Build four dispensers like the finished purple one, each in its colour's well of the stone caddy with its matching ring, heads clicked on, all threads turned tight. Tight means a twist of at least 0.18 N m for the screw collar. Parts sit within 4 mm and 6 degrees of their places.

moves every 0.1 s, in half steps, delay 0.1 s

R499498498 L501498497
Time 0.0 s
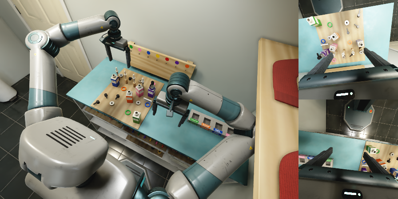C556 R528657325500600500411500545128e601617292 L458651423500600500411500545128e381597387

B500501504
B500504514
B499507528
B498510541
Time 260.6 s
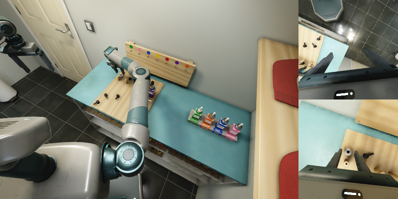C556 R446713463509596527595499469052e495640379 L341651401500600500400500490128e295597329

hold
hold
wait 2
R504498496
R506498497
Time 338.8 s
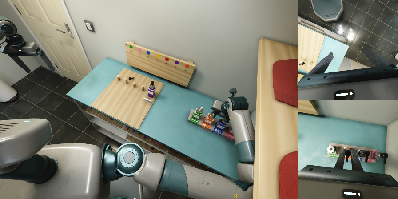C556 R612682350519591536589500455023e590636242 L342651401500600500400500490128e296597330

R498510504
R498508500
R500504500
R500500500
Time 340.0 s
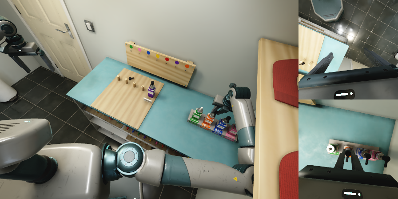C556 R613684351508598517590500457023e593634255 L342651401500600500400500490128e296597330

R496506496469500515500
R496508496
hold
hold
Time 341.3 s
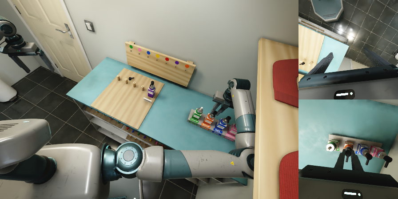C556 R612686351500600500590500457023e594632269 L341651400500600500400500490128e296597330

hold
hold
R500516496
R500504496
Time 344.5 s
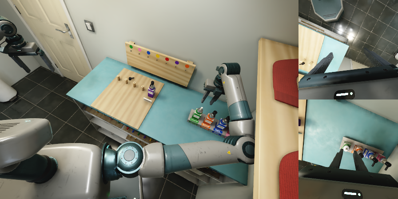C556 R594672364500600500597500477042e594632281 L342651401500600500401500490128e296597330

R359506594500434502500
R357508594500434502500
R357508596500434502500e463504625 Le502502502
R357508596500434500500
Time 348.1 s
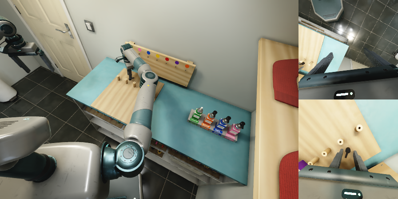C556 R467714454500600500467500594042e506645377 L341651401500600500400500490128e295596329

hold
R502502496
R502516496
R502532496
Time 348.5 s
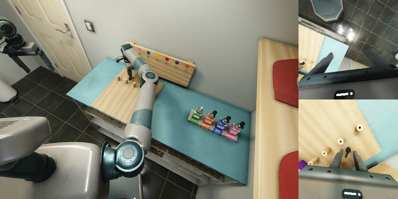C556 R467714454500600500467500594042e506645377 L341651401500600500400500490128e295596329

R502540496
R502540496
R502528496
hold
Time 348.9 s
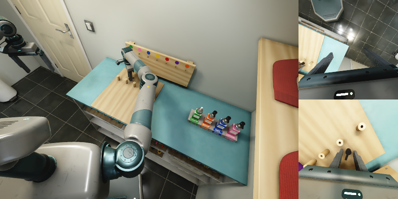C556 R467721454500600500467500594042e505648377 L341651401500600500400500490128e295596329

hold
hold
hold
R502498496500500500460
R500498496500500500460
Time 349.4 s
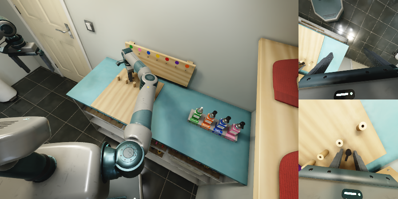C556 R467721454500600500467500594042e505649377 L341651401500600500400500490128e295596329

R500498496500500500473
hold
R500492498
R502468496
R505436494500504502500
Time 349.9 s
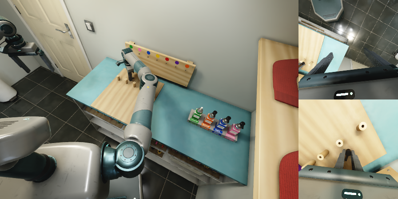C556 R467721454500600500467500594023e505648377 L341651401500600500400500490128e295596329

R515396487500512502500
R526364476500522504500
R548352460499538508500
R565354444497552510500
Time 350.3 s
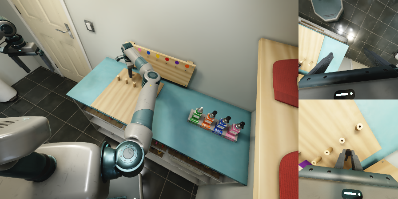C556 R469708453500600500472500596023e510642377 L341651401500600500400500490128e295596329

R587370426497562514500
R604390413497566514500
R619412402499570514500
R628432397501572514500
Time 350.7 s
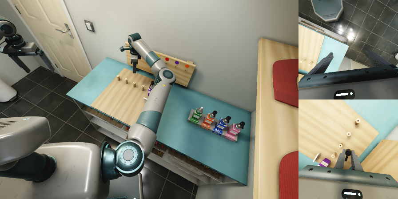C556 R481687443493600501503499600023e530634370 L341651401500600500400500490128e295596329

R632450393503572514500
R634466392503572514500
R636478390503572514500
R638486390505572512500
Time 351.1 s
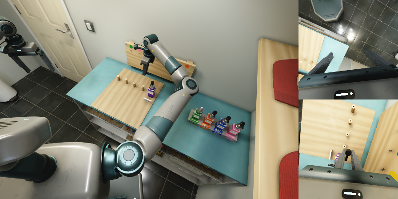C556 R501677427487599507541499591023e557634354 L341651401500600500400500490128e295596329

R640490390507572511500
R640492390507572511500
R640492390509570509500
R640492392509570509500
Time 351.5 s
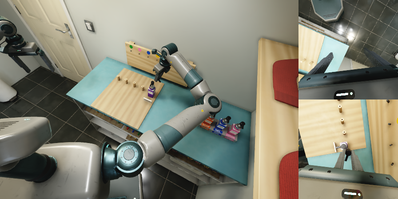C556 R524675410485597517574499568023e578635329 L342651401500600500400500490128e295596330

R642492392509570507500
R642492392512572505500
R642492392512572503500e544488325
R642492390512570501500e529488330
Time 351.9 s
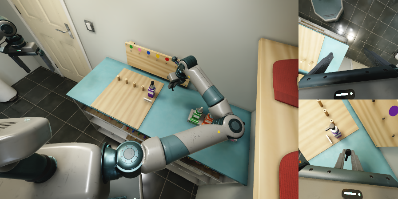C556 R547675393490596528594500534023e590633301 L342651401500600500400500490128e296596330

R644492391512570501500e517492335
R644492391512568499500e506494340
R640496392512560499500
R630504397508550499500
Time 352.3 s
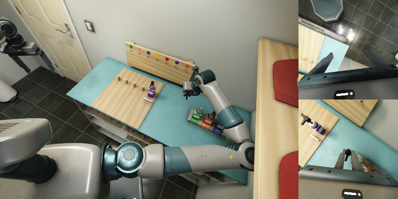C556 R571674376502593536600500495023e594632272 L342651401500600500400500490128e296597330

R608522413506534499500
R580538433504522498500
R550542458502512498500
R526536476
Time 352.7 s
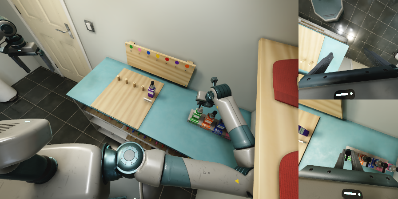C556 R590677361511592539596501473023e592630252 L342651400500600500400500490128e296597330

R509524489
hold
hold
R498498498
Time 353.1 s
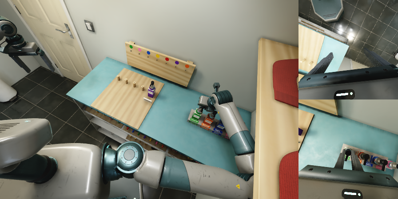C556 R593682359512591539595500470023e592630248 L342651401500600500400500490128e296597330

hold
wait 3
R496496500
hold
hold
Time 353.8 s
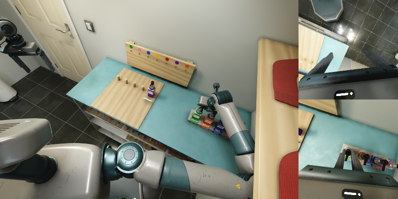C556 R593682359512591539595500470023e592630248 L342651401500600500400500490128e296597330

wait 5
R496502498
R496506496
R496510496
R498508498
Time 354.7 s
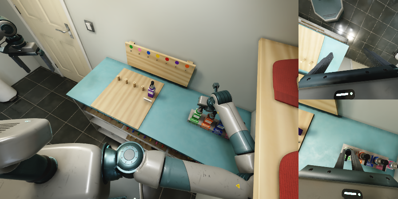C556 R593682359512591539595500470023e592630248 L342651401500600500400500490128e296597330

R500504500
R500500502
R500500504
R500498504498500500500
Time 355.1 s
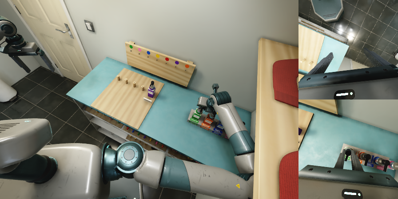C556 R593684359512591539595500470023e592630248 L342651401500600500400500490128e296597330

R502500502486500505500
R500500502471500509500
R500502500461500513500
R498502500455500514500
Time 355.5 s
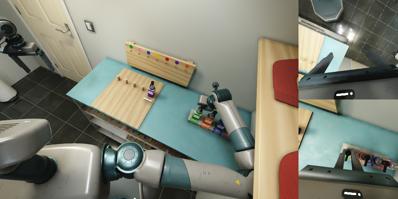C556 R593684360509595530595500470023e593629257 L342651400500600500400500490128e296597330

R496504498453500514500
R496506498455500514500
R496508498467500509500
R496508496
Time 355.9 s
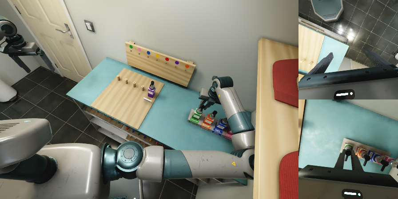C556 R593684360502600509595500470023e594630270 L342651401500600500400500490128e296597330

R496508496492500501500
hold
hold
hold
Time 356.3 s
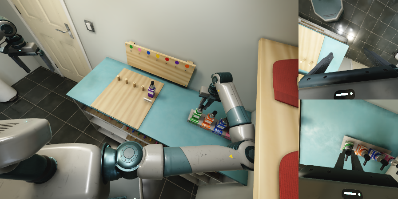C556 R593685360500600501595500470023e594631275 L341651401500600500400500490128e296597330

R498514496
R498522496
R498528496
R498534496
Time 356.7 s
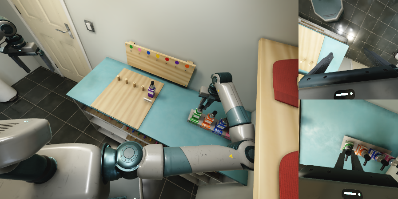C556 R593685360500600501595500470023e594631275 L341651401500600500400500490128e296597330

R498534498
R498536498
hold
R498526496
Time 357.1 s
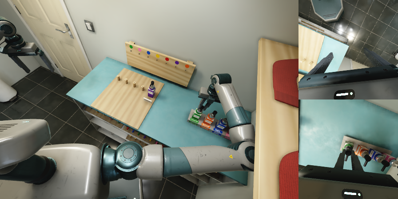C556 R593686360501600501595500470023e594631275 L341651400500600500400500490128e296597330

R498516496
R498506496
R498504498
R496502498
hold
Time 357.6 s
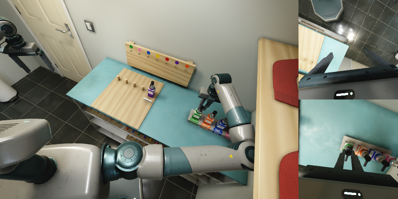C556 R593686360500600500595500470023e594631275 L342651401500600500400500490128e296597330

hold
hold
hold
R498498498500500500500
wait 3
R498498498500500500540
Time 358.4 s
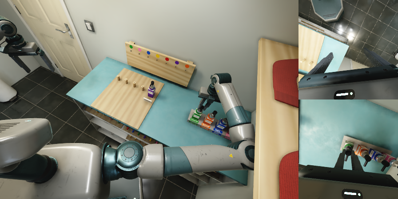C556 R593686360500600500595500470023e594631275 L342651401500600500400500490128e296597330

R498498498500500500540
R498498498500500500527
hold
R498490498
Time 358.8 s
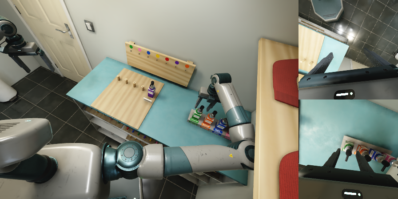C556 R593687360500600500595500470065e594631275 L342651401500600500400500490128e296597330

R498470496
R497446492
R491420485
R486408477
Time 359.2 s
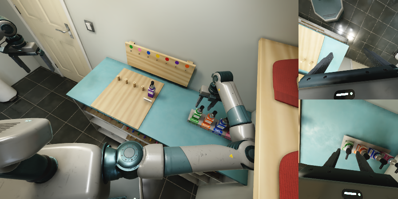C556 R593680359500600500595500470065e594630276 L342651401500600500400500490128e296597330

R483412468
R481428464
R485450469
R488468477
